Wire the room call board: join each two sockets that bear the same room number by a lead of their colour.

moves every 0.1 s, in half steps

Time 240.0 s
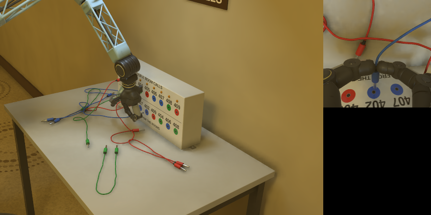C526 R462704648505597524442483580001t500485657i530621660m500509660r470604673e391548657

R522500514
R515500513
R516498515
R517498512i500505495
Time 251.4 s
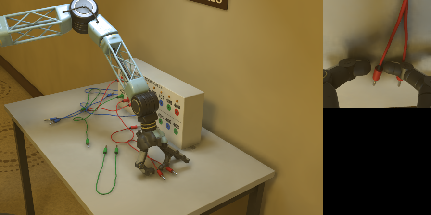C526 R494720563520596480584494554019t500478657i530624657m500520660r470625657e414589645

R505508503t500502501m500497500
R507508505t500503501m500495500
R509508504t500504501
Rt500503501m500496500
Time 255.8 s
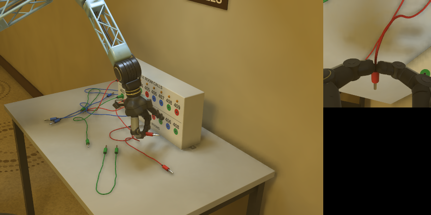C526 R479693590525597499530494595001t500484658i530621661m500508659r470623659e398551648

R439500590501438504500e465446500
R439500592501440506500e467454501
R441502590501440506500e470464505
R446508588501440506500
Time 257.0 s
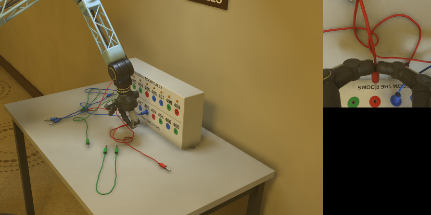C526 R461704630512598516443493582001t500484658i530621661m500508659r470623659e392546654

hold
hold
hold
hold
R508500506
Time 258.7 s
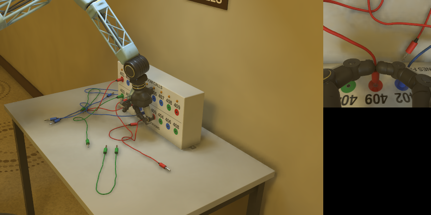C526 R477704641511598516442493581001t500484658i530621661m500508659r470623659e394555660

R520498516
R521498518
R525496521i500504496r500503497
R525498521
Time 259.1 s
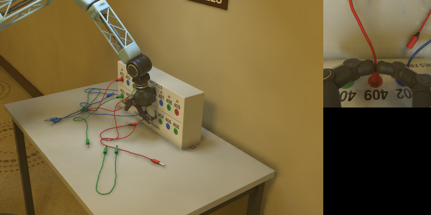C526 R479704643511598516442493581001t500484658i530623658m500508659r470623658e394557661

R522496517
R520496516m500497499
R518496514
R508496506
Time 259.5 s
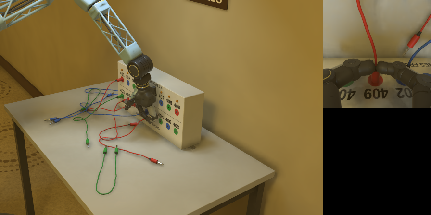C526 R480704643511598517441493580001t500484658i530626656m500509659r470623658e395557660

R498496500
R496496499500504500500
Rm500497499
R498498500r500503497
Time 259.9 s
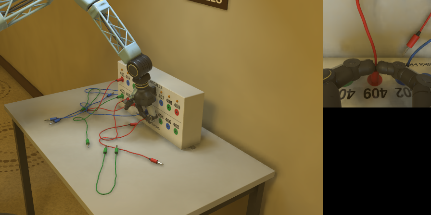C526 R480704644512598517441493580001t500484658i530626655m500509660r470623659e394556660

hold
hold
Rt500499500i500499501m500507501r500505495
Rt500495500m500512501r500506495
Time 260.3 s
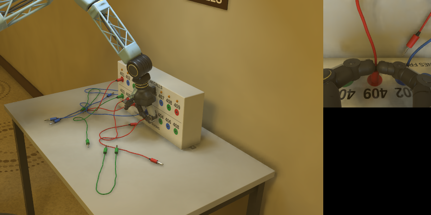C526 R480704643512598517441493581004t500484658i530626656m500511660r470623659e394556660

Rt500491500m500515500r500506494
Rm500508500r500503497
Rt500496500m500502500r500500499
Rr500499501
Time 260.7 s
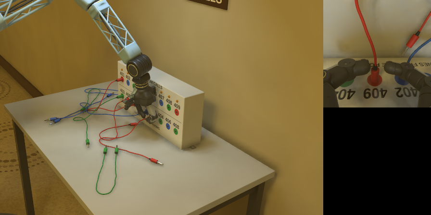C526 R480704644512598517442493581021t500477658i530625656m500522660r470626655e394556660

R498494498t500501500r500498501
R495486495
R488470492500500500500r500498502
R477456491500498500500
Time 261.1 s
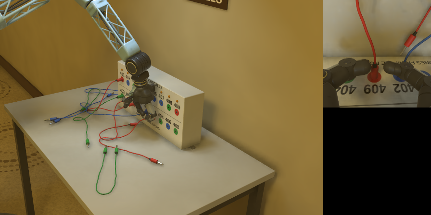C526 R478700643512598517442493581020t500477658i530625656m500521660r470625656e393554660

R461456492502492502500
R447470500504486501500
R428488506507478503500
R410498512509472502500
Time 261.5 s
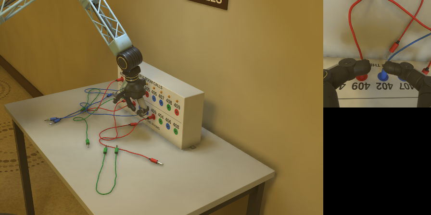C526 R468695643510597520435491575020t500477658i530625656m500521660r470624657e388544658

R397504516509466502500r500501500
R389512517511464504500
R390520519510464506500
R397524517510466506500
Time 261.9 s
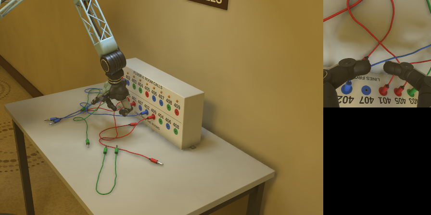C526 R444698647502596529417485554020t500477658i530625656m500521660r470624658e385536652

R413524516507472505500
R429522512507478505500r500502498
R449518510505484503500
R466510506503488503500
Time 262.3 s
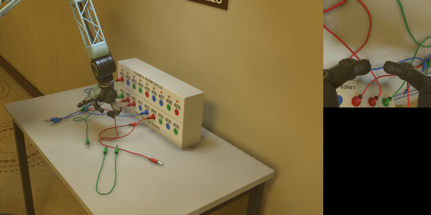C526 R431702649496595532411482541020t500477658i530625656m500521660r470623659e385534650

R482506502
hold
hold
hold
hold
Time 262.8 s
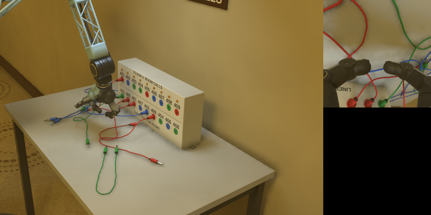C526 R430702650495594532410481540020t500477658i530625656m500521660r470623659e385535650

R498510500
R496524501
R494546501
R494560501
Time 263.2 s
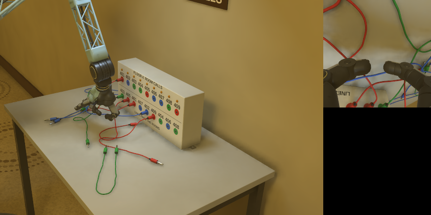C526 R429705650494594532410481540020t500477658i530625656m500521660r470623659e388538651

R496566501
R496558501
R496542499
R493524495
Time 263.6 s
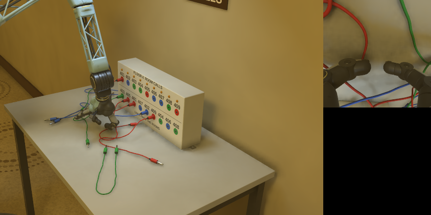C526 R429718650494594532410481540020t500477658i530625656m500521660r470623659e394547651

R481510488
R464504479t500499501
R451504472
R445504467
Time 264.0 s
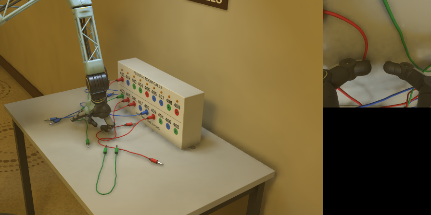C526 R424719648495595532410482540019t500478657i530625656m500521660r470623659e395546650

R441504464500500502500t500498502
R441504464
R439502465t500498503
R441502466
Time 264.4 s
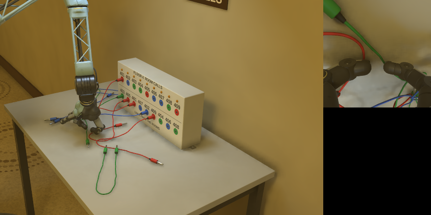C526 R412719640495595532410482539019t500478657i530625656m500521660r470623659e395544647

R450500470t500498503
R462496478
R478480486t500498502
R493460495500502502500
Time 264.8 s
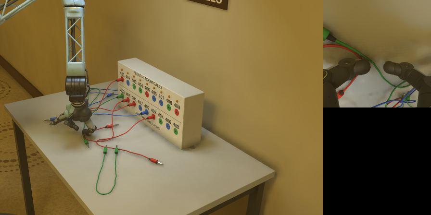C526 R405718636495595532410482539021t500477659i530625656m500521660r470623659e395542645

R509446502500508500500t500500499
R522446505500516498500t500501499
R535456508499526496500
R546464512497532495500t500501499
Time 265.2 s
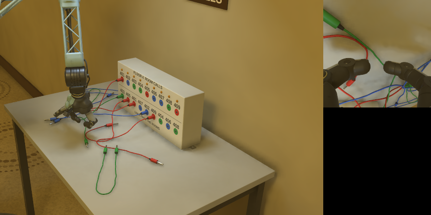C526 R408708636499595532414483549021t500477659i530625656m500521660r470623659e388532642

R553472515495536495500
R555476516495540495500
R555484514495540495500
R557490514494540493500
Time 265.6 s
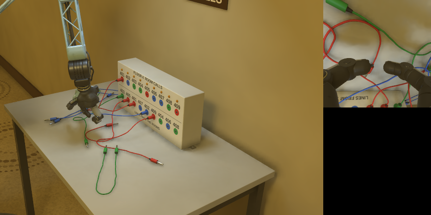C526 R419703639510595528430487570020t500477658i530625656m500521660r470623659e383528643

R557498514494540493500
R553504515495538495500
R546506512495532497500
R539504509497526497500
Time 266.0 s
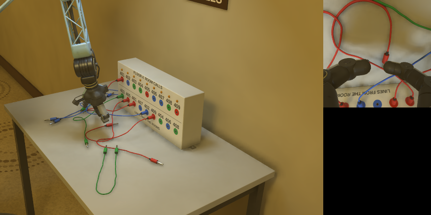C526 R430703642519596520450492586020t500477658i530625656m500521660r470623659e383528645

R527502508497518497500
R515502505497512497500
hold
R504500499
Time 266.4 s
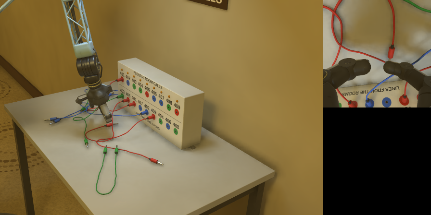C526 R434704643523596517458494591020t500477658i530625656m500521660r470623659e382529647

R502500500500500500500
hold
hold
R497504507
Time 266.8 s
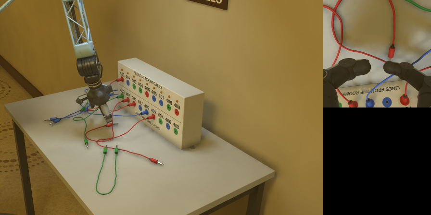C526 R434704643523596517458494591020t500477658i530625656m500521660r470623659e382529647

R493512514
R488526529
R485540540
R486550544500502500500
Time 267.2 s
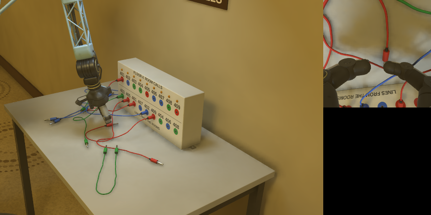C526 R432708648523596517458494591020t500477658i530625656m500521660r470623659e382533653

R487556540
R489554525
R494546512
R498532502
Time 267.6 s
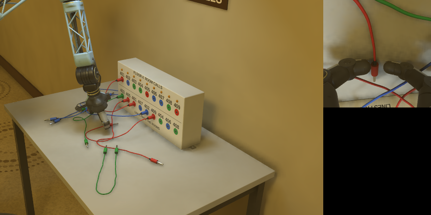C526 R430719653523596516460494591020t500477658i530625656m500521660r470623659e383544663

R500518500
R498510500r500503497
Rr500504496
Rt500499502
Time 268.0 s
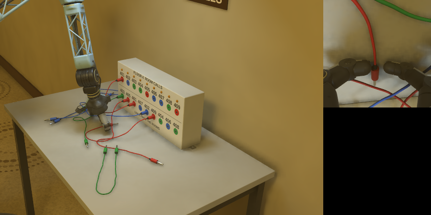C526 R430721653523596516459494591019t500478656i530625656m500521660r470623659e384546664

Rr500505495
Rt500499503r500505494
Rt500501502m500497500r500502498
Rt500503502m500495500
Rr500501499
Rm500495500
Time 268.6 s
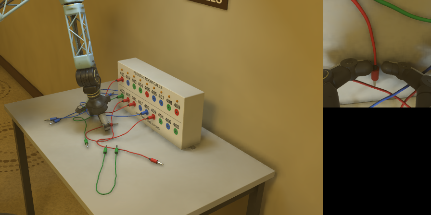C526 R430721653523596516459494591013t500480656i530625656m500517660r470623659e384546665

Rt500502501m500495500
Rt500502502
Rm500495500
Rt500502502m500496501
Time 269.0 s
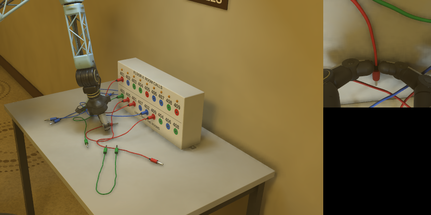C526 R430721653523596516459494591005t500483656i530625656m500512660r470622659e384546665

Rt500498501m500500501
Rt500502500i500497503m500495498r500501499
Rt500506498i500494505m500490494r500498502
Rt500508497i500493506m500486492r500494505
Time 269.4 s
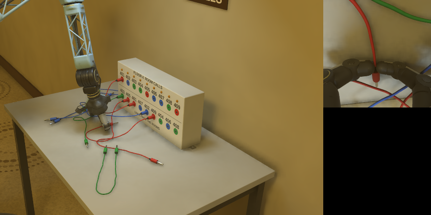C526 R430721653523596516459494591001t500484656i530622659m500508659r470620661e384546665

R496502499i500492506r500492506
R493498497t500507498i500492506r500491507
R484492491i500492506r500493505
R472490486t500508497i500492506m500488493r500497502
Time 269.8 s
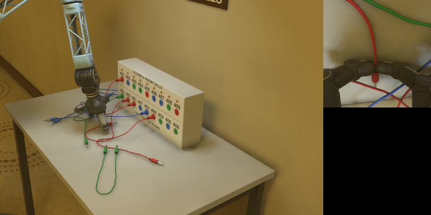C526 R428720653522596517460493591000t500485656i530616664m500508659r470610669e383545664

R461490480i500492505r500498501
R456492479i500492505m500487493r500497502e475498526
R454488480i500492505r500497502e473496525
R455482482i500492505r500497502
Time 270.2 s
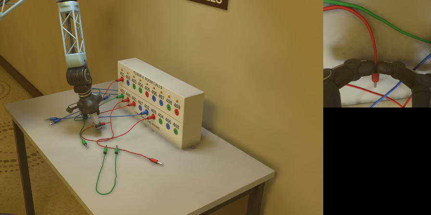C526 R422718649523596517461493592000t500485656i530607669m500508659r470606672e379544668

R460472485i500492504r500499500
R473460488t500508496i500492504m500486492
R484458493i500493504r500500499
R491466496i500495503r500497501
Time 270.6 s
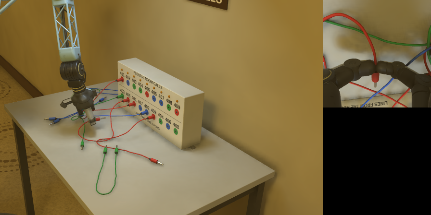C526 R416711647523596517461493592000t500485657i530598674m500508660r470603673e375537666

R496480499r500495502
Rr500494503
Rr500494503
R500498500
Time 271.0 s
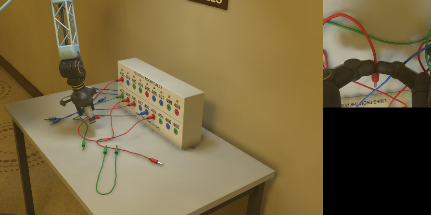C526 R415709647523596517460494591000t500485657i530595676m500508660r470596676e373534664

hold
hold
Ri500502499r500502499
Ri500509495r500509495
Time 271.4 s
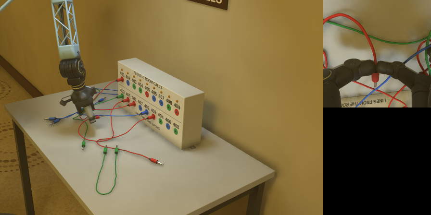C526 R415708647523596517460494591000t500485657i530595676m500508660r470595676e373534664

hold
Ri500509495r500509495
Ri500509495r500509495
Ri500509495r500509495
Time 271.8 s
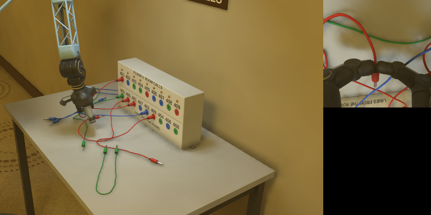C526 R415708647523596517460494591000t500485657i530605671m500508660r470605671e373534664

Ri500509494r500509494
Ri500508494r500509494
Ri500508494r500508494
hold
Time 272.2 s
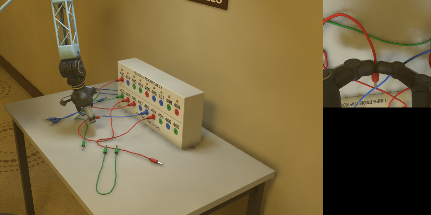C526 R415708647523596517459494591000t500485657i530615664m500508660r470615665e373534664

hold
hold
R500498500
R502490500
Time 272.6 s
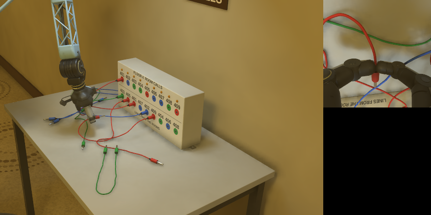C526 R415708647523596517459494591000t500485657i530618662m500508660r470617663e373534664

R504476499500498500500
R506452499500498502500
R508434498499498504500
R512432497
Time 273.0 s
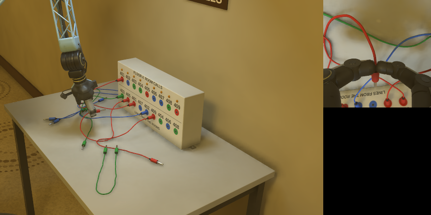C526 R417698647521596516459494591000t500485657i530618662m500508660r470617663e371524655

R512444497498498502500
R510454498499496504500e493452426
R512454497e492456428
R513452495e485462444
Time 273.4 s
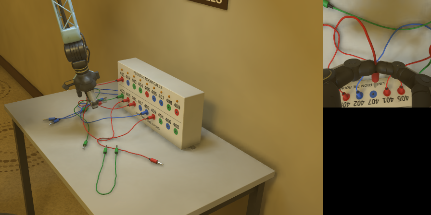C526 R419690646519597516457494590000t500485657i530618662m500508660r470617663e369514640

R516458496498498502500e481474470
R520466497499496504500e475484500
R521470495497496505500e472494521
R519468492497496505500e470494530
